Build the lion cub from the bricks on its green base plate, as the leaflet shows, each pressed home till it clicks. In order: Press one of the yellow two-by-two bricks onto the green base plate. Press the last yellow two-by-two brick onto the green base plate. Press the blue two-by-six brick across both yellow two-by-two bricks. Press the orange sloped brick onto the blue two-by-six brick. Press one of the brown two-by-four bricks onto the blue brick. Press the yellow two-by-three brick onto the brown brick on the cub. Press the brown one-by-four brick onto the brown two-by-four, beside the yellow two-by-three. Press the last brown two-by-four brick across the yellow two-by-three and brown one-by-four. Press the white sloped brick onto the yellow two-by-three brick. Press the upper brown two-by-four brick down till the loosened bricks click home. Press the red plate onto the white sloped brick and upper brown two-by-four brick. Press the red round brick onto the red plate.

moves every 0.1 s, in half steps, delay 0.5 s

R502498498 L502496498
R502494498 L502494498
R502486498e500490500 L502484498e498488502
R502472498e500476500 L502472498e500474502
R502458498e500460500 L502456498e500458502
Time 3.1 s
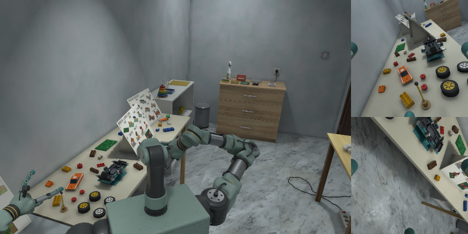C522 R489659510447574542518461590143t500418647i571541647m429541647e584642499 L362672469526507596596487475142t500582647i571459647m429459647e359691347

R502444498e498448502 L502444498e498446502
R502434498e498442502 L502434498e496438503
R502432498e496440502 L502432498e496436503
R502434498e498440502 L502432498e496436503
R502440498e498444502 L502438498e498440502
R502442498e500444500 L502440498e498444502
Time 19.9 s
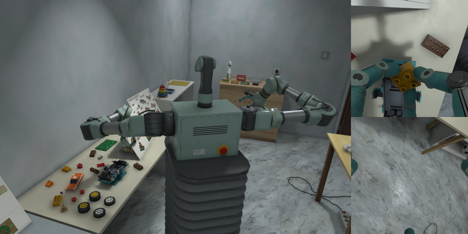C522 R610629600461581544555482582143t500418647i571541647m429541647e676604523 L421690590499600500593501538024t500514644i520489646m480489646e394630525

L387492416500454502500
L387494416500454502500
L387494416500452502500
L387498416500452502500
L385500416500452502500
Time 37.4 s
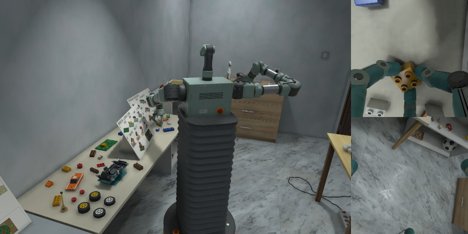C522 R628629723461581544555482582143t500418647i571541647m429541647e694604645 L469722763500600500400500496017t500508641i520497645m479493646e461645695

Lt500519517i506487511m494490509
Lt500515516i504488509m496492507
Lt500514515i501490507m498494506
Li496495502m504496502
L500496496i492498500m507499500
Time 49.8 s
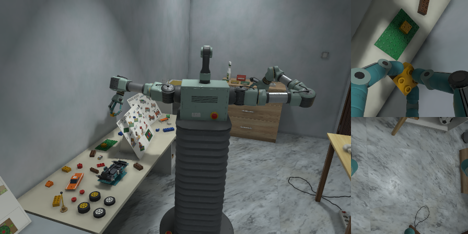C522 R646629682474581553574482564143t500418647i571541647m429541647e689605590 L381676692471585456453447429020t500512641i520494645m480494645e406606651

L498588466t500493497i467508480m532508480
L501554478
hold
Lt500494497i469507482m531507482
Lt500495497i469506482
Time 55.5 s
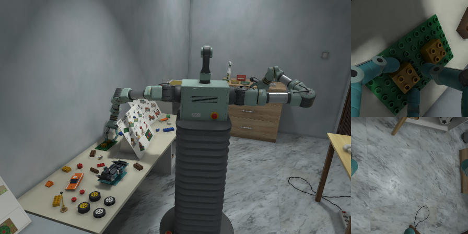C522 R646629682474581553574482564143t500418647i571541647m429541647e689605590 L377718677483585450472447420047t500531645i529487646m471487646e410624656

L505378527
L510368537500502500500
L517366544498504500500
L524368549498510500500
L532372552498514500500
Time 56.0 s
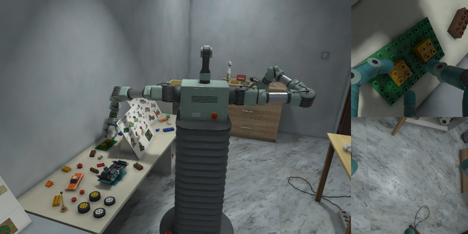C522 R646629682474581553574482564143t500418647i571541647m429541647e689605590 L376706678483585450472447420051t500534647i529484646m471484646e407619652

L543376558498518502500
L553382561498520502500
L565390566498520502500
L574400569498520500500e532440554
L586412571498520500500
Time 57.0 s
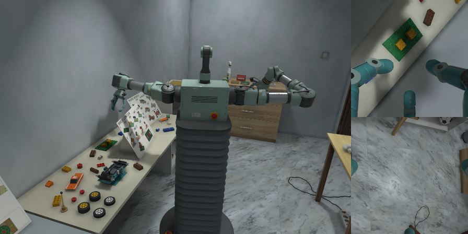C522 R646629682474581553574482564143t500418647i571541647m429541647e689605590 L394659702473584453456446428051t500534646i529484646m471483646e411598659

L623498565500520500500
L624510561500520500500
L624524559500520500500
L622534555500520500500
L621546551500520500500
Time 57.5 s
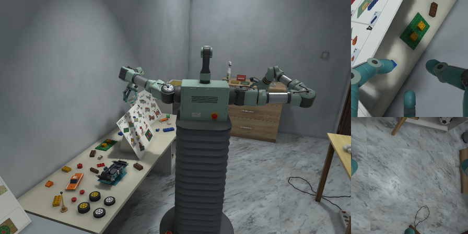C522 R646629682474581553574482564143t500418647i571541647m429541647e689605590 L417651718465584458447445435051t500534646i529484646m471483646e421590673

L619554547500520500500
L616564540500520500500
L613572536500520500500
L607580529500520500500
L604588525500520500500
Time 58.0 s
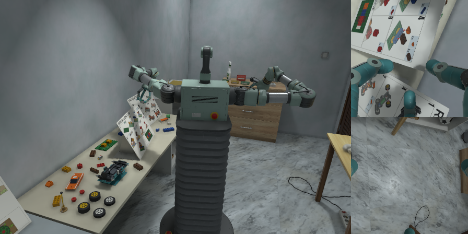C522 R646629682474581553574482564143t500418647i571541647m429541647e689605590 L443657730459583463438445444051t500534646i529484646m471483646e436593688

L599594518500520500500
L595600513500520500500
L588606507500522500500
L582612502500522500500
L573614497500520500500
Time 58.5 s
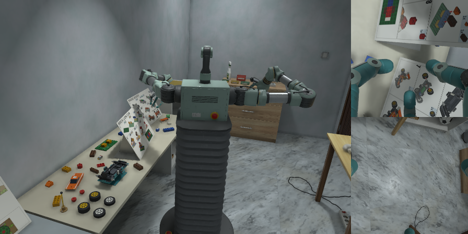C522 R646629682474581553574482564143t500418647i571541647m429541647e689605590 L464671737454583468432444453051t500534646i529484646m471483646e452603700

L563612492500518500500
L550600488502514500500
L536580486
L521550490
L509524493500502498500
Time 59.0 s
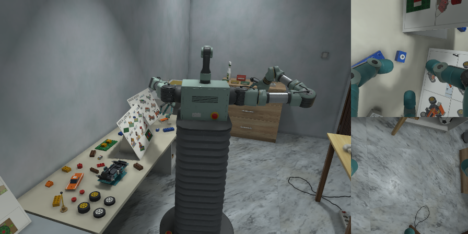C522 R646629682474581553574482564143t500418647i571541647m429541647e689605590 L482694739449582474426443464051t500534646i529484646m471483646e468619705

hold
hold
hold
hold
hold
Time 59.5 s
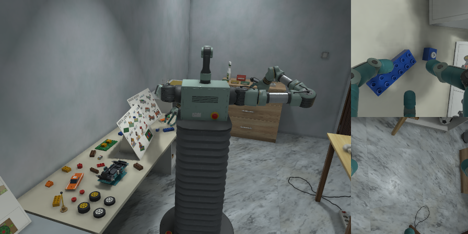C522 R646629682474581553574482564143t500418647i571541647m429541647e689605590 L490710738447582478424443468051t500534646i529484646m471483646e476631705

L496496500
L494496499
hold
L496498498
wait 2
L495518495
L493538495500500502500
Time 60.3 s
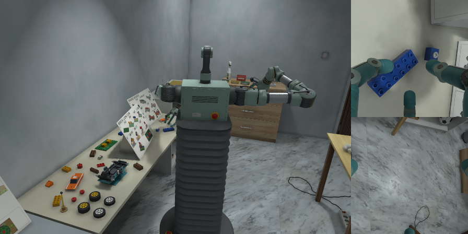C522 R646629682474581553574482564143t500418647i571541647m429541647e689605590 L490710738448582478424443469051t500534646i529484646m471483646e476631705

L493552495
L497548496
L496536498
L498526498
hold
hold
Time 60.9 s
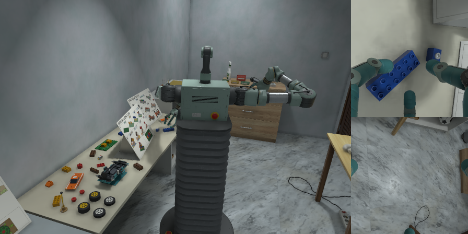C522 R646629682474581553574482564143t500418647i571541647m429541647e689605590 L489715737447582478424443469051t500534646i529484646m471483646e478634704

hold
Lt500496500i497501500m503502500
Lt500488500i490505500m510505500
Lm510505500
Lt500498500i499501500m502501500
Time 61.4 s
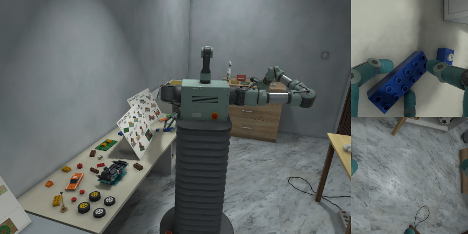C522 R646629682474581553574482564143t500418647i571541647m429541647e689605590 L489720737447582478424442469051t500534646i529484646m471483646e480638703

Lt500493497i490506496m510506496
Lt500483492i476513487m523513487
Lt500473485i465519476m534519476
Lt500477486i464517474m536517474
Lt500488492i469512479m531512480
Lt500490494i470512481m530511482
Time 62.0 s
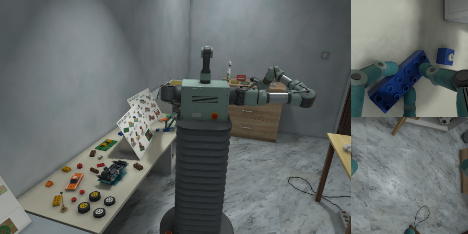C522 R646629682474581553574482564143t500418647i571541647m429541647e689605590 L489720737447582478424442469030t500521645i522489646m478489646e480638703

Lt500491495i471511482m529510483
hold
Lt500491495i472510483
Lm528509484
Lt500492495i472509484m527509484
L496480498
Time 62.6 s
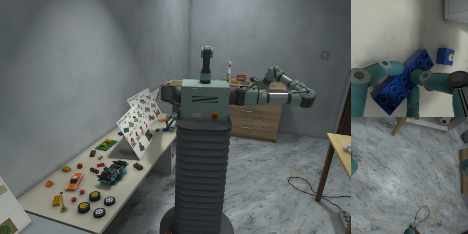C522 R646629682474581553574482564143t500418647i571541647m429541647e689605590 L489720737447582478424442469019t500510640i520494644m479494644e480638703

L496446498
L488408497500494500500i473509484m527509485
L480378496500490500500
L465364490500484502500
L455360487500482502500
L444362483498480502500
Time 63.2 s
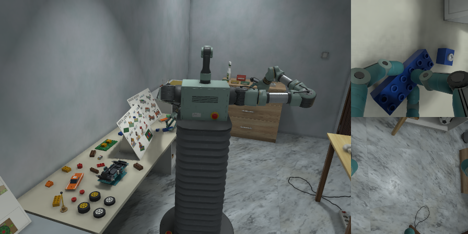C522 R646629682474581553574482564143t500418647i571541647m429541647e689605590 L489718737447582478425442469019t500511640i520494645m479494644e479637703

L436366480498480502500
L426372475498480502500
L417378470498480500500
L407388467498480500500
L398396462498480502500
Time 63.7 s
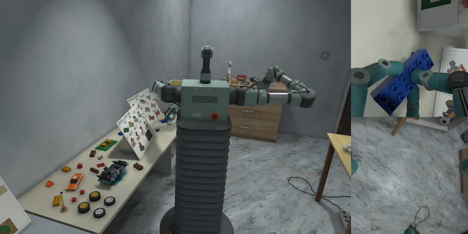C522 R646629682474581553574482564143t500418647i571541647m429541647e689605590 L484694736448581474428442462019t500511640i521494644m479494644e466617705

L392406459498480502500
L387414454498480502500
L381426451498480502500
L373438447498480502500
L370450442498480502500
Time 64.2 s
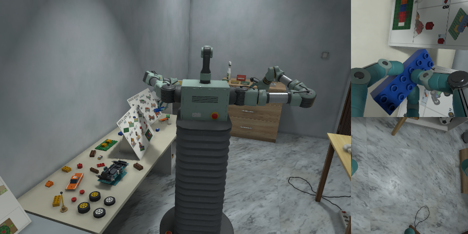C522 R646629682474581553574482564143t500418647i571541647m429541647e689605590 L465667730453581465435441452019t500511640i520494644m479494644e450599698

L368462440498480502500
L369476436498482502500
L367488434498482502500
L369504432498482502500
L371516430498480502500
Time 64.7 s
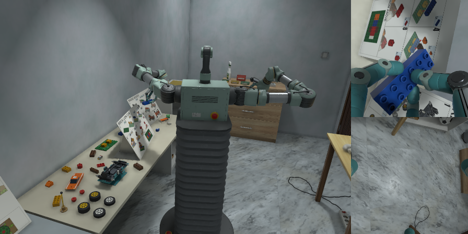C522 R646629682474581553574482564143t500418647i571541647m429541647e689605590 L441652720458580458443440444019t500511640i520494644m479494644e433588685

L376532429498480502500
L380544427498480502500
L386560426498482502500
L394572427498482502500
L404584428498482502500
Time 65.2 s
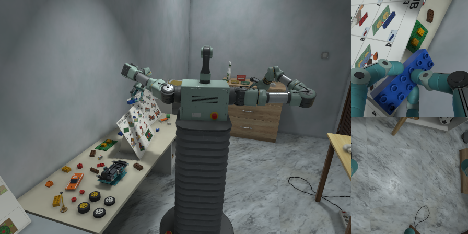C522 R646629682474581553574482564143t500418647i571541647m429541647e689605590 L414651707463579451451439438019t500511640i520494644m479494644e419587669

L414594429498482502500
L425604433500482500500
L435612434500480500500
L445618437500480500500
L455622438500482502500
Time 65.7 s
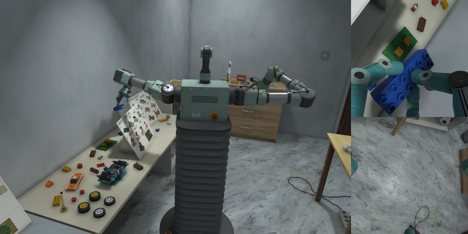C522 R646629682474581553574482564143t500418647i571541647m429541647e689605590 L393662694470578446459438433019t500511640i520494644m479494644e410597657

L467626442500486502500
L476628445
L484620452
L491602461
L495572473
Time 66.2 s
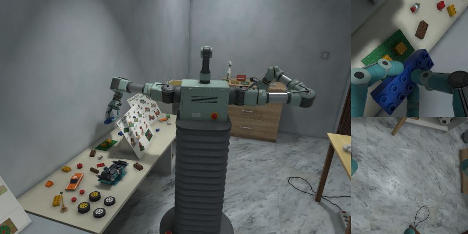C522 R646629682474581553574482564143t500418647i571541647m429541647e689605591 L377687679478577440470437429019t500511640i520494644m479494644e407610654

L500538484
hold
hold
L500498498
hold
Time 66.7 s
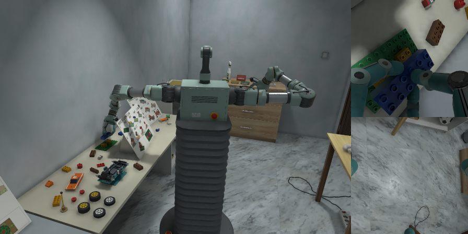C522 R646629682474581553574482564143t500418647i571541647m429541647e689605591 L373711670480577439473436428019t500511640i520494644m479494644e409622655

hold
L502498500500498500500
L502498500i472508484
L502502500
L502506500
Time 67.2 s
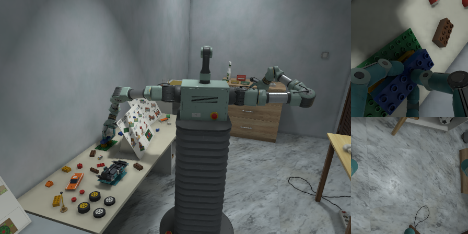C522 R646629682474581553574482564143t500418647i571541647m429541647e689605591 L373713669480577440473437428019t500511640i520494644m479494644e409623656

L502508500
L500506498
L500502498
hold
Lm528508484
hold
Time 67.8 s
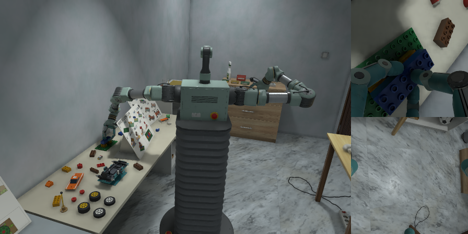C522 R646629682474581553574482564143t500418647i571541647m429541647e689605591 L374714670480577440474436427019t500511640i520494645m479495644e410624657

hold
L502498498
L502494498
hold
L502494498502502500500
hold
L500498496
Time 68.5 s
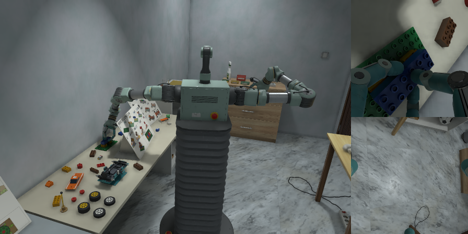C522 R646629682474581553574482564143t500418647i571541647m429541647e689605591 L374714670480577440474436427019t500511640i520494644m479494644e410624657

L500502496500502500500
L500504496
hold
hold
hold
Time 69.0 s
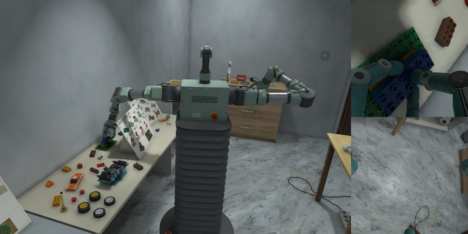C522 R646629682474581553574482564143t500418647i571541647m429541647e689605591 L374714670480578440473437427019t500511640i520494645m479494644e410623656

L502508500
L502518502
L504524502
L503526504t500489494i470509483m530508483
Lt500486492i468511479m532510480
Lm533510479
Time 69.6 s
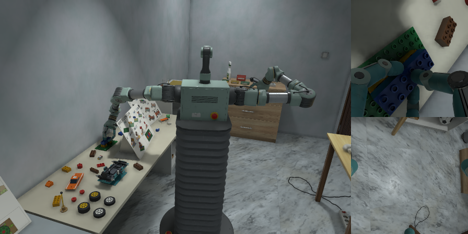C522 R646629682474581553574482564143t500418647i571541647m429541647e689605591 L374715670479577440473437428020t500511640i520494644m479495644e410624656

L502518502t500484491i467511477m534510478
Lt500483490i466511476m534510477
hold
hold
L498496500t500491496i481506491m519506491
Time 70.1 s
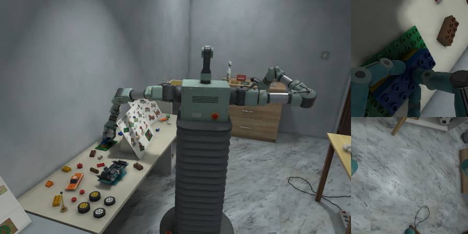C522 R647629682474581553574482564143t500418647i571541647m429541647e689605591 L374716670479577440474436428020t500513640i520497644m479498643e411626658

L500492500t500500501i500500501m501500500
Lt500502500i501499500m499499500
L500494498t500503500i502499499m498499499
Lt500504500i502499499m498498499
L502494496t500510503i506494501m495494501
Lt500515505i505491502m495490502
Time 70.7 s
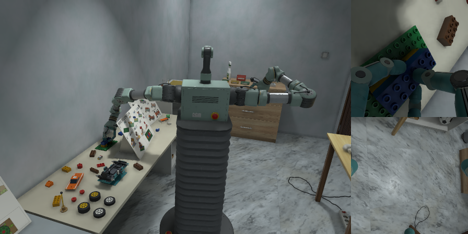C522 R646629682474581553574482564143t500418647i571541647m429541647e689605591 L374716671479577440473436428023t500514641i522497645m478497644e411625658

Li504490502m496490502
Lt500508503m498493502
Lt500505502i502495501m498495501
L500492498
L500482498
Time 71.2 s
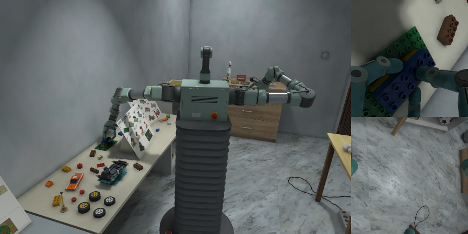C522 R646629682474581553574482564143t500418647i571541647m429541647e689605591 L374715670479577440473437428040t500527644i527490645m473490645e410624657

L500464498t500501500i501498500
L500446498i500499500
L499428494504498498500
L497420490510498497500
L496426485513498495500
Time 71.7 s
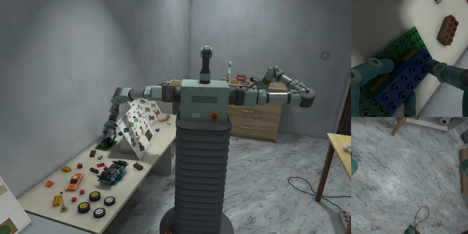C522 R646629682474581553574482564143t500418647i571541647m429541647e689605591 L374715670479577440473437428050t500533647i529484646m471484646e410624657

L496440483513498495500
L497462488508498497500
hold
hold
hold
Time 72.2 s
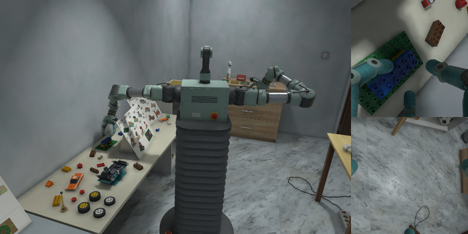C522 R646629682474581553574482564143t500418647i571541647m429541647e689605591 L373702670481580444472440425051t500534647i529483646m471483646e405615647

hold
hold
hold
hold
L502496496
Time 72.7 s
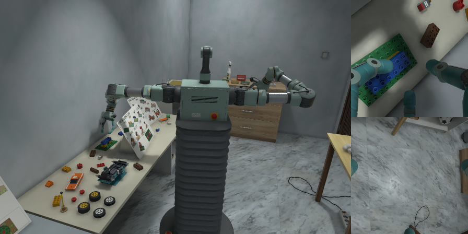C522 R646629682474581553574482564143t500418647i571541647m429541647e689605591 L373697668482583446472444422051t500534647i529483646m471483646e403613642

hold
hold
hold
B499500501
B493503506
B481507515
